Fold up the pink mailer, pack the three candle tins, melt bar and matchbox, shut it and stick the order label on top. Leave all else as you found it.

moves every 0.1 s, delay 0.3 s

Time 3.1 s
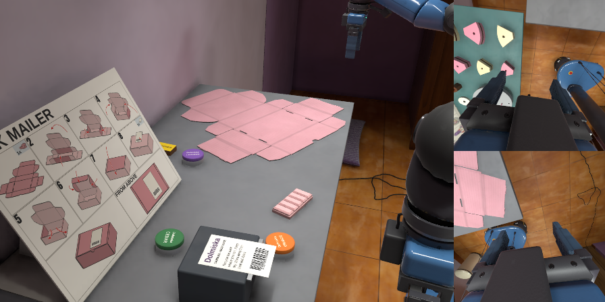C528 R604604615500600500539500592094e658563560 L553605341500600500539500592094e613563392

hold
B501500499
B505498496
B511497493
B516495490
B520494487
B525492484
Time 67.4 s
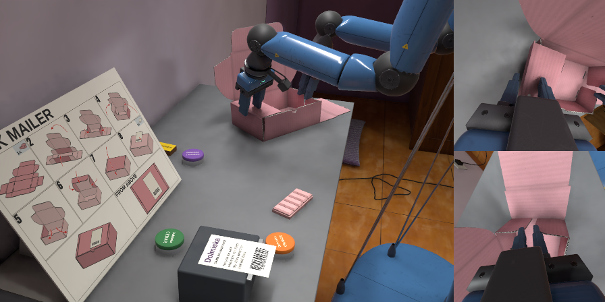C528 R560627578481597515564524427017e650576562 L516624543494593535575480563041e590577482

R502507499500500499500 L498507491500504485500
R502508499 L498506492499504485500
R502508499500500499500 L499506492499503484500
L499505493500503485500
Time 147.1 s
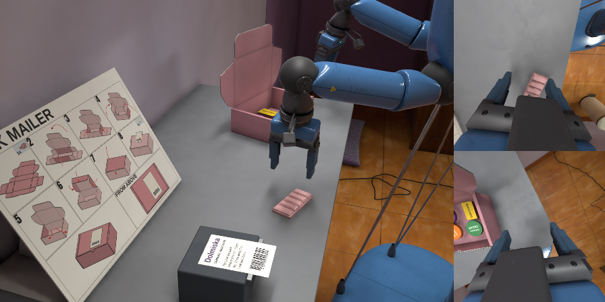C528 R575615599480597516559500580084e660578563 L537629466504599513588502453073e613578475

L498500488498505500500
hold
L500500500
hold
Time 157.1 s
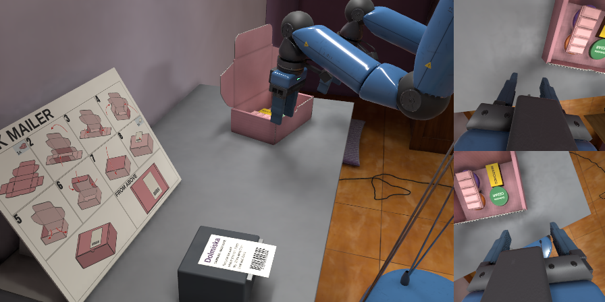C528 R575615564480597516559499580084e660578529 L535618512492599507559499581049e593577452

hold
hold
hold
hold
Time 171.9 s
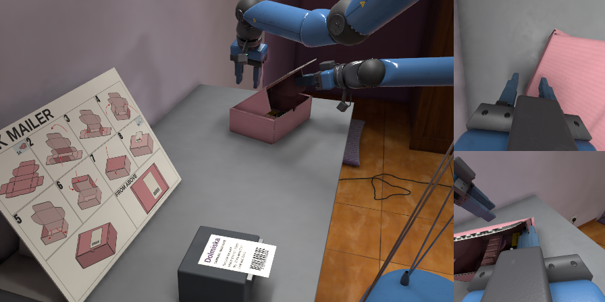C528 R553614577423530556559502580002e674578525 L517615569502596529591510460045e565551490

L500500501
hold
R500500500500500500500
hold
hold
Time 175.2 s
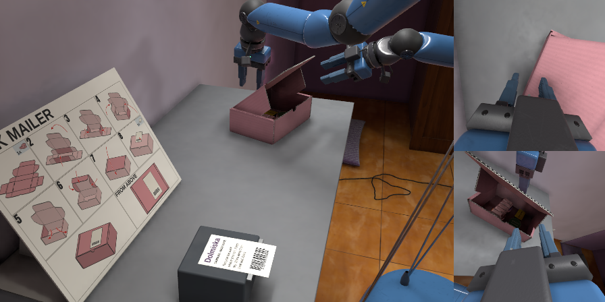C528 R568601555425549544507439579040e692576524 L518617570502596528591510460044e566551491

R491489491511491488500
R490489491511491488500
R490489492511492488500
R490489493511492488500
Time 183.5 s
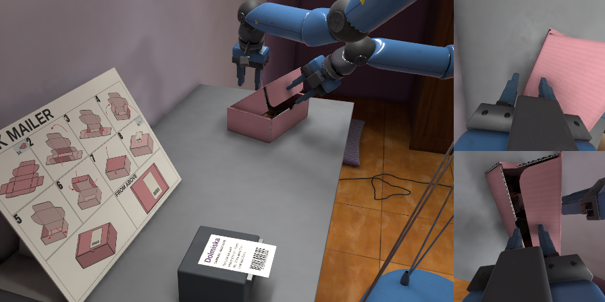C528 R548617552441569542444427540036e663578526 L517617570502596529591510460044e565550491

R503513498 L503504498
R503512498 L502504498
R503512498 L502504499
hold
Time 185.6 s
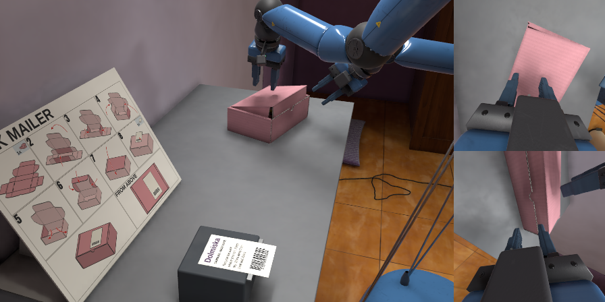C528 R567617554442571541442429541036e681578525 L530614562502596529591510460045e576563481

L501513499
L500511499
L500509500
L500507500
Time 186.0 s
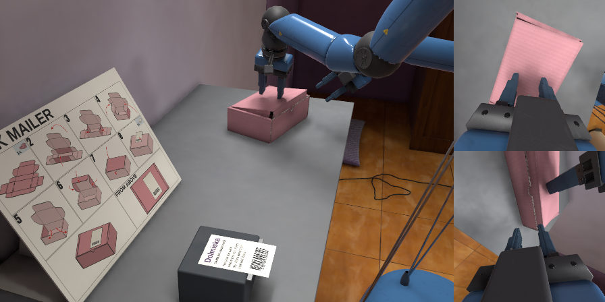C528 R569616556442571541442429541036e683578525 L533620560502596528591510460045e578565478

hold
hold
hold
L500496500
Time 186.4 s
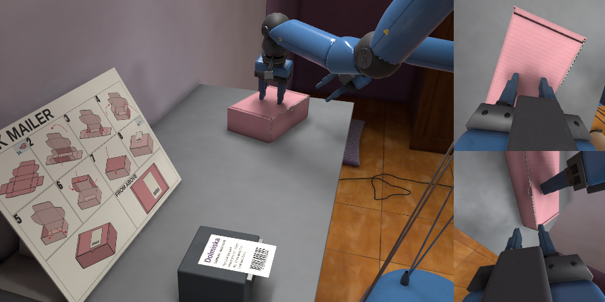C528 R569616556442571541442429541036e683578525 L533623559502596529591510460045e578565478

L500491500
L500483499
L500476496
L501475488
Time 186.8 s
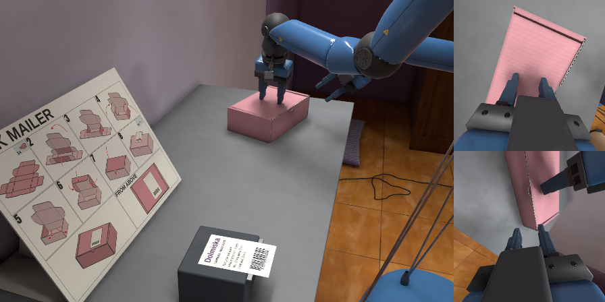C528 R569616556442571541442429541036e683578525 L533623559502596528591510460045e578565478

L502478481
L501482479
L501486482
L501492490
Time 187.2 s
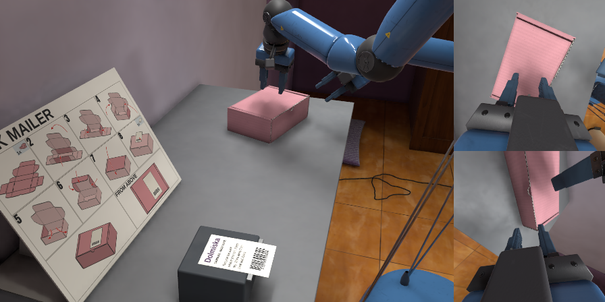C528 R569616556442571541442429541036e683578525 L533613556502596529591510460045e579566476

hold
hold
hold
hold
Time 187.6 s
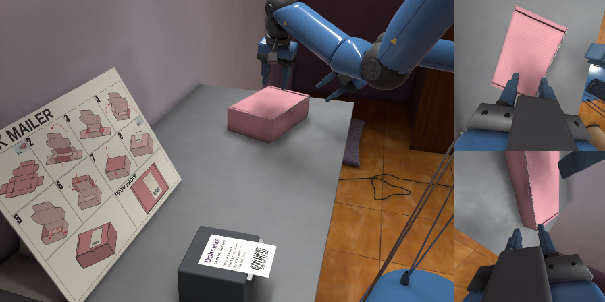C528 R569616555442571541442429541036e683578525 L534608550502596529591510460045e581569471

hold
B500499503
B500494512
B500488526
B500481539
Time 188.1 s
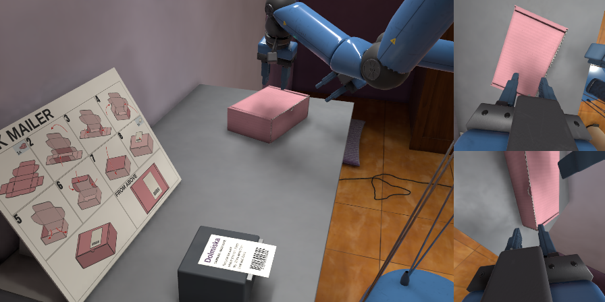C528 R569616556442571541442429541036e683578525 L534608550502596529591510460045e581569471

L501499501 B500476550
B501472559
B501469566
B502467571
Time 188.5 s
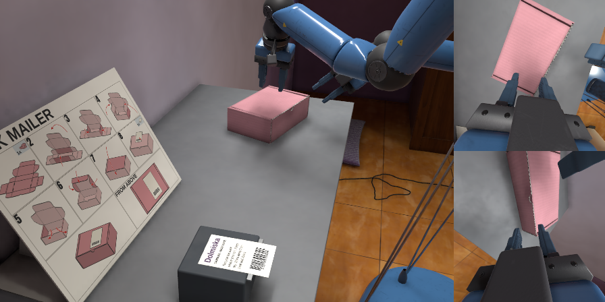C528 R566616553439571537439429536036e682578531 L531608544500596529594510467045e584569470

B502466574
B502466573
B501467570
B501470564
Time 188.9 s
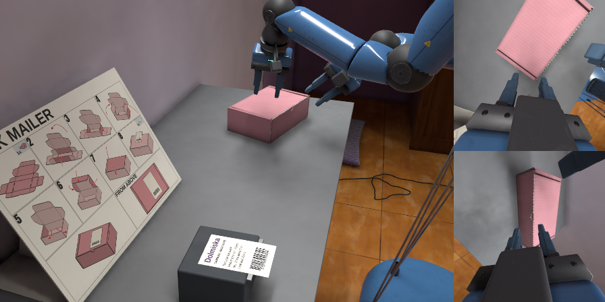C528 R559616545433571524434429524036e676578546 L526608530494596528599510486045e592569467

B501474556
B500479546
B500484534
B500490521
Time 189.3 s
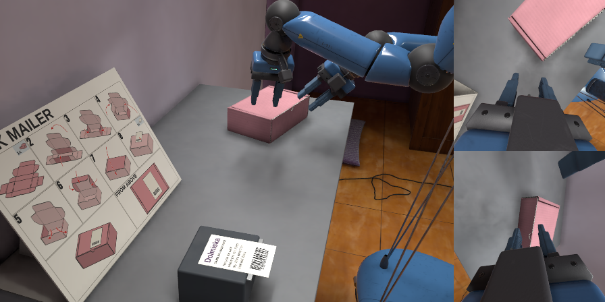C528 R552616536430571509430429509036e667578562 L524608514488596526599510508045e602569467

hold
hold
hold
hold
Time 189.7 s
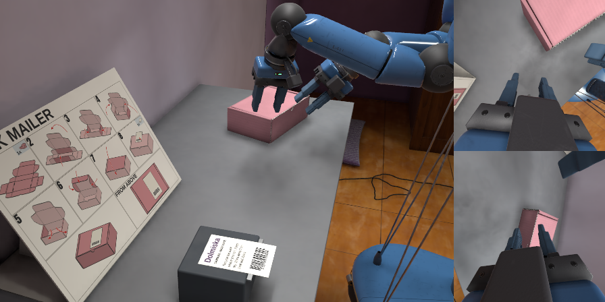C528 R550616530429571501429429501036e661578568 L524608506486596525598510518045e607569467

hold
R500500502499501500500 L500500499501499500490
R502500510497507500500 L500500489504493499500
R505499517494513499500 L500501478507487498500
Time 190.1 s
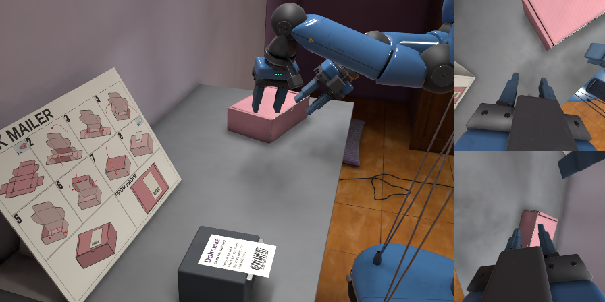C528 R550616530429571501429429501036e661578568 L524608505486596525598510518045e607569467

R506499520492515499500 L501501474508485497500
R506499520492516499500 L501501473509485497500
R506499521492516499500 L500501473509484498500
R506499521492516499500 L499502474509484497500
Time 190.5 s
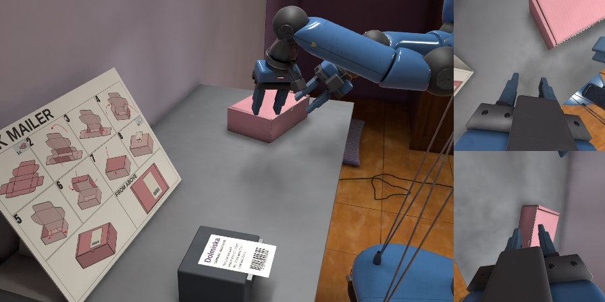C528 R551616534430571505430430512036e663577569 L524608501484594529595507529042e609570464

R506500522492516498500 L499501475509484497500
R506500521493516498500 L499501474509484497500
R506500521493516499500 L500501473509485497500
R506499521492516499500 L500501473509485498500
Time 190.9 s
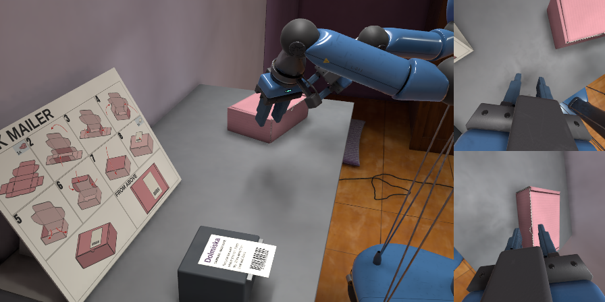C528 R554616543433573512435434537036e665577569 L524609489480591537586497551035e613572458

R506499521492516499500 L500501473508484498500
R506499521493516499500 L500501473508484497500
R506500520493516499500 L499501473509485497500
R506500520492516499500 L499501473509485497500
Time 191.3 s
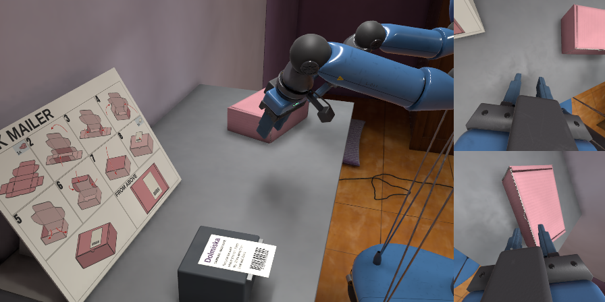C528 R556616553439577519445442560036e667577568 L524609477474586544571486569035e617574454

R506500520492516499500 L499501473509484497500
R507500520493516498500 L499501473509484498500
R507499520493516499500 L499501473508484498500
R506499520492516499500 L499501473508484497500
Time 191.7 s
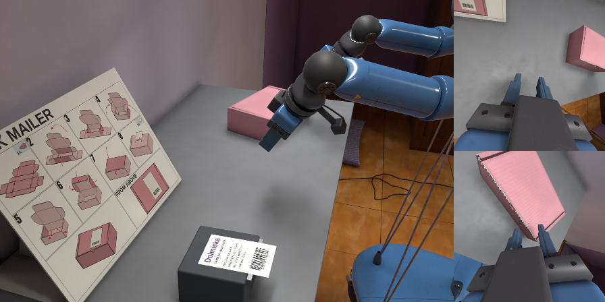C528 R559616562445580524461451578036e668577567 L523610465467581549552473581035e621575450

R506500520492516499500 L499501473509484497500
R506499520493516499500 L499501472509484497500
R507499520493515498500 L499501472509485497500
R506500520492515498500 L499501472508485498500
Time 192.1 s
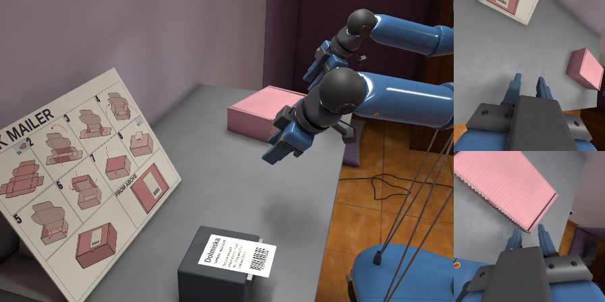C528 R562616571453585526481462590036e668577564 L523610453457576550529460587035e624575447

R506500520492516499500 L499501472508484498500
R507500519492516499500 L499501472509484497500
R507499519493516499500 L499501471509484497500
R506499519493516499500 L499501471509484497500
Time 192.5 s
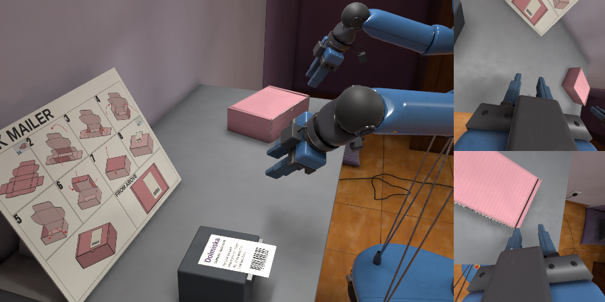C528 R564615580461589526503473596036e666577562 L523611440449571549507447584035e625575445

R506500519492516498500 L499501472509484497500
R506500519492516498500 L499501472508485498500
R506499519492516499500 L499502471508484498500
R506499519493516499500 L500501471509484497500
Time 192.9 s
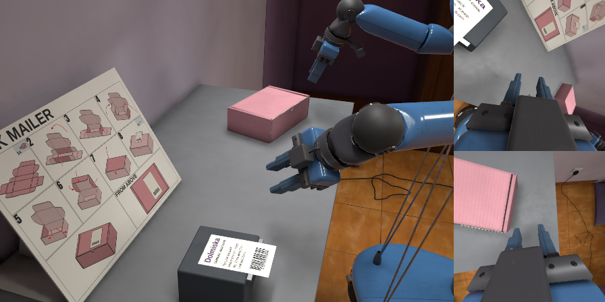C528 R567615588469592523526485595036e662578560 L522611427440567545484436575035e626575442

R506499518493515499500 L500501471509484497500
R506500516493513499500 L499501471508484497500
R503500510496508499500 L499502471508484497500
R501500503 L500502471509485498500
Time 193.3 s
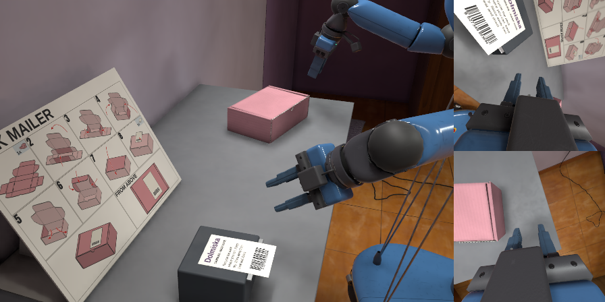C528 R570615597476595519549495587036e657578560 L522612415433563538465427559035e626575440

L500501471509485498500
L500501471508484497500
L500501474507485497500
L500501479506488498500
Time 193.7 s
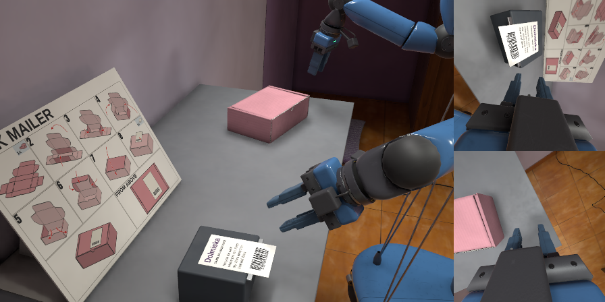C528 R571615601479597515560501580036e654578561 L522613402427562530450422539035e625574436

L500501488504493499500
hold
hold
hold
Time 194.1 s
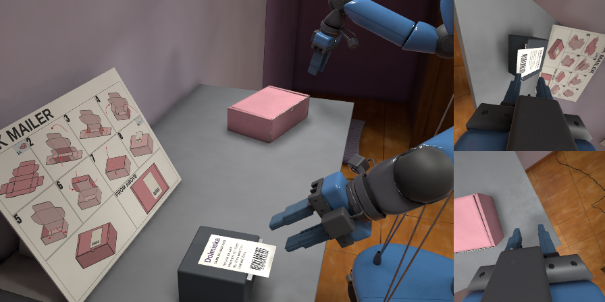C528 R571615601479597515560500580036e654578560 L522613390424561521441421518035e624573433

hold
L498508499501501507500
L496517497503501514500
L493520497504500515500
L489518499503499512500
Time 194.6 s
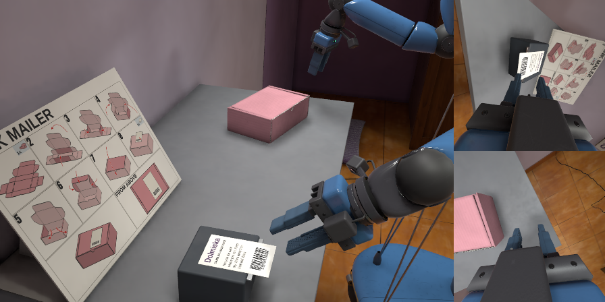C528 R571615601479597515559500580036e654578560 L521614389423560520442420516035e624573433

L488513501502499506500
L488507503
L493503503
L498501501
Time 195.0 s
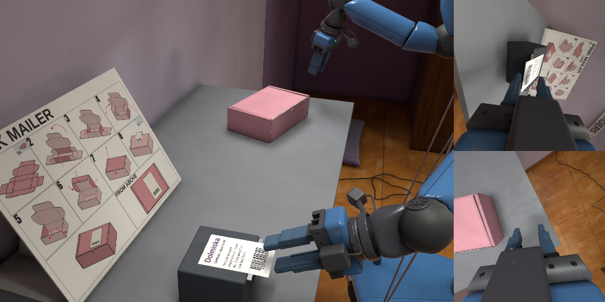C528 R571615601479597515559500580036e654578560 L518622389413543523458410511035e622572430

hold
hold
L500498500500500501466
hold
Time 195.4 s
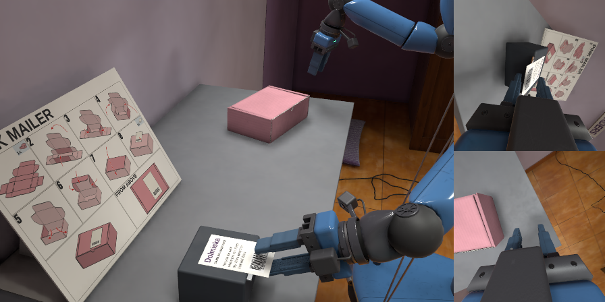C528 R571615601479597515559500580036e654578560 L515624389413543523459410511035e620571429

L500497500
L500496500
L501496500
hold
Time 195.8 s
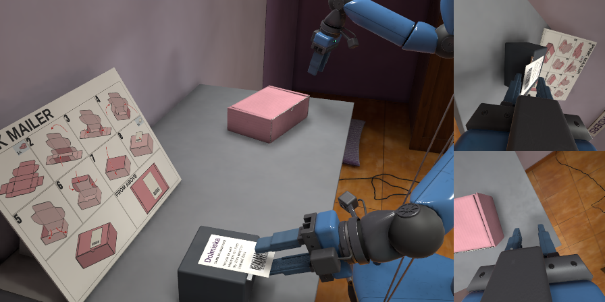C528 R571615601479597515559500580036e654578560 L515623389412542523459409511028e620571429

hold
hold
L507492499
L515483497
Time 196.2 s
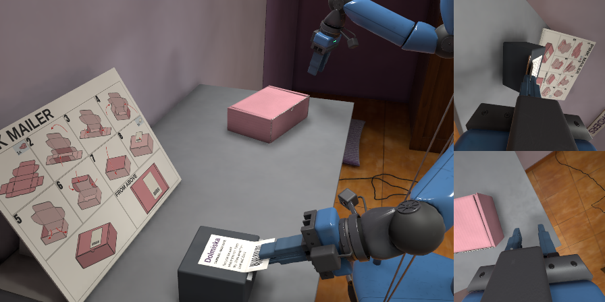C528 R571615601479597515559500580036e654578560 L515622389412542523459409511000e620571429

L523475494
L526470495
L525470509499501499500
L522474525499502498500
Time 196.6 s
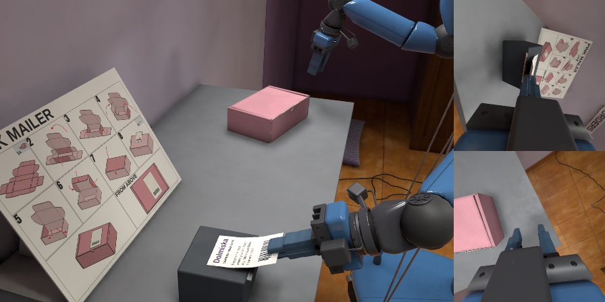C528 R571615601479597515559500580036e654578560 L519617388412542523459409511000e623572431

L513484539499503497500
L504493549499504497500
L500498553499504497500
L500499553499503497500
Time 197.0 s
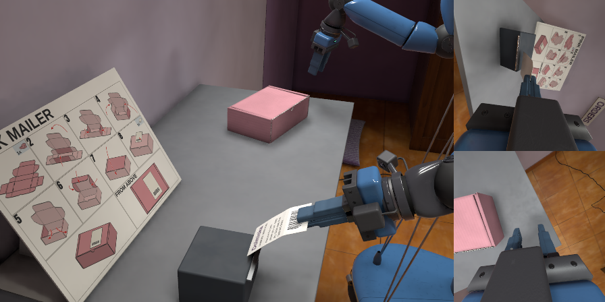C528 R571615601479597515559500580036e654578560 L530605394414545523457410513000e633576439

L500499552499503497500
L500499552499504497500
L500499552499504497500
L500499552499504497500
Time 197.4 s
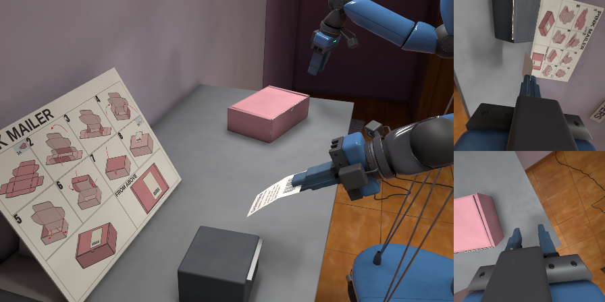C528 R571615601479597515559500580036e654578561 L530604418417550527453413517000e641578450

L500499552500504496500
L500499552499504496500
L500498552499503497500
L501498552499503497500
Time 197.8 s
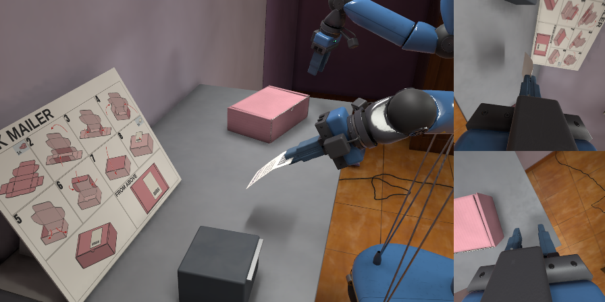C528 R571615601479597515559500580036e654578560 L530604441422554530450416521000e648578455

L502499552500504498500
L502500552500504499500
L504500552501504500500
L505499552502504502500
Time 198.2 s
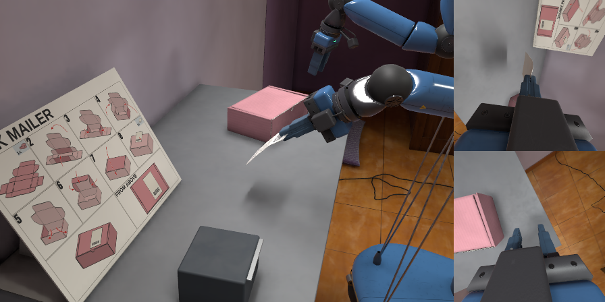C528 R571615601479597515559500580036e654578560 L530603464426559532447419525000e652578455

L506500552502503503500
L506501552502503503500
L506501552502504503500
L506500552503504503500
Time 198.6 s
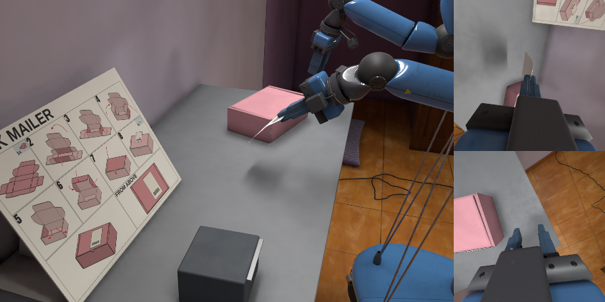C528 R571615601479597515559500580036e654578560 L531603487427558537449418527000e653578454

L506500552503504503500
L506500552502504503500
L506501552502503503500
L506501552502503503500
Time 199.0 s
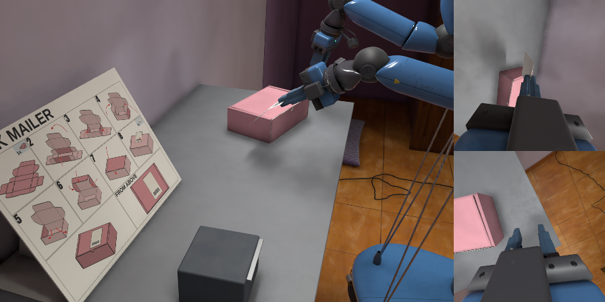C528 R571615601479597515559500580036e654578560 L534604510426553542454415526000e651578453

L507500553502504503500
L507500552502504502500
L506501550502503502500
L505502546502503503500
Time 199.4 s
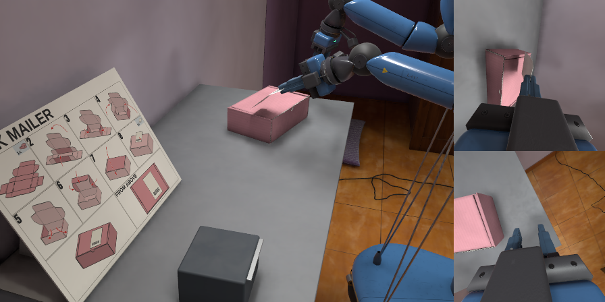C528 R571615601479597515559500580036e654578560 L537604534426548547460412526000e644578456

L505505539502503502500
L505508531501502501500
L503513517500501501500
L501515505
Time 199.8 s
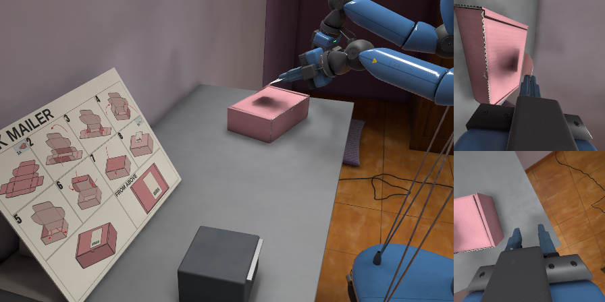C528 R571615601479597515559500580036e654578560 L539605555426544552465410525000e637577464

L503514498
L505510496
L506511496
L505513496
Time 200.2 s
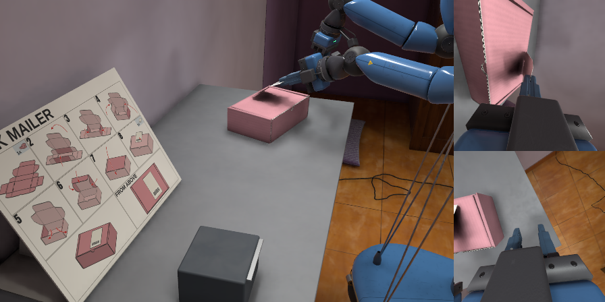C528 R571615601479597515559500580036e654578560 L540611562427543553466410525000e634576469

L505514496
L504513497
L503511498
L502510498
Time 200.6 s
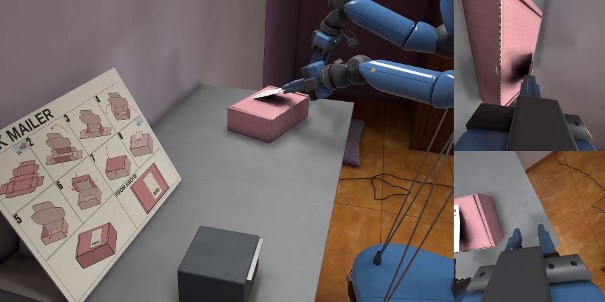C528 R571615601479597515559500580036e654578560 L542616560427543553466410526000e635577468

L501508499
L500505500
L500502500
hold
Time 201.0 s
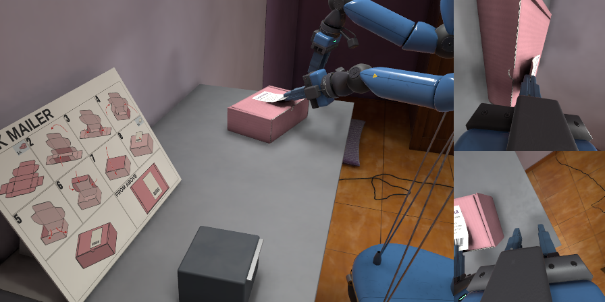C528 R571615601479597515559500580036e654578560 L544621559427543553466410526000e636577467

hold
hold
hold
L499499500
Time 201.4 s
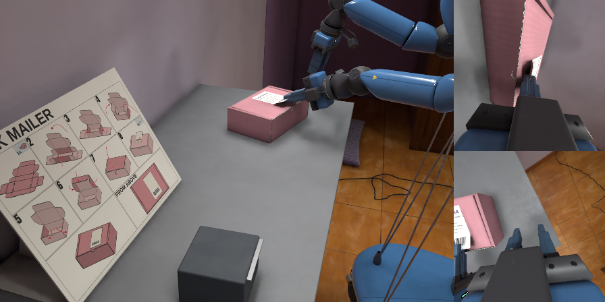C528 R571615601479597515559500580036e654578560 L544622559427543553466410526000e635577468

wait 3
L500500499500500500514
L500500499500500500512
hold
L500500500
hold
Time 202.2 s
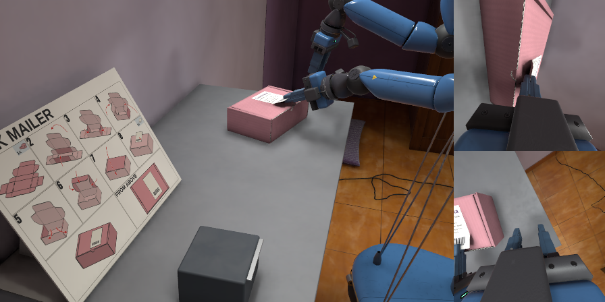C528 R571615601479597515559500580036e654578560 L544622559427543553466410526000e635577467

hold
L501499499
L503497498
L506494495499500499500
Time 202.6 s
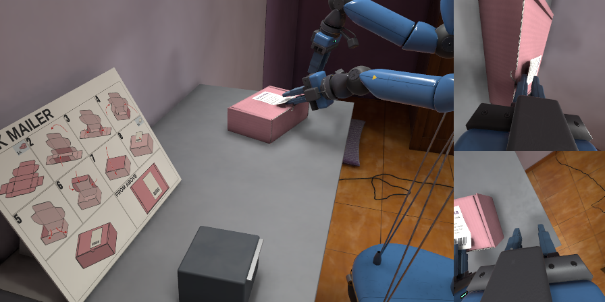C528 R571615601479597515559500580036e654578560 L544622559427543553466410525012e635577467

L510492492497500496500
L508493494495500492500
L499494501492500489500
L492494506490500487500
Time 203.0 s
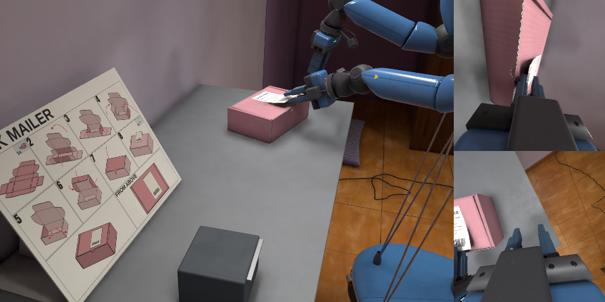C528 R571615601479597515559500580036e654578560 L545621558427544553465410526013e637577466

L489495509490500486500
L482497514492500488500
L472501521495500493500
L468504524497500497500
